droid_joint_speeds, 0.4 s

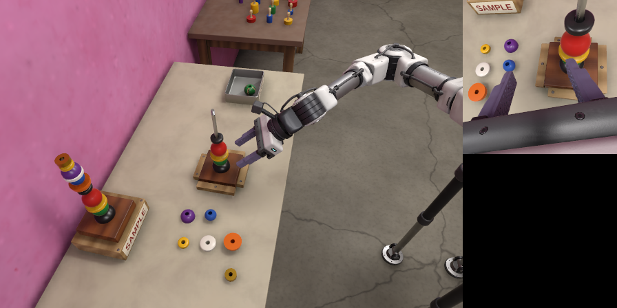R joints 67 76 -89 124 44 -62 -132, 801 13 909, 74 20 -64, 25 -97 0, 66. Torso joints 609. Base. Camera 665 562 1612, 18 -60 -78, -98 -20 -7

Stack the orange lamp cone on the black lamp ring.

[-0.25, -0.19, -0.29, 0.08, -0.36, 0.06, 0.09, 0.40, 0.000, 0.000, 0.000, 0.000]
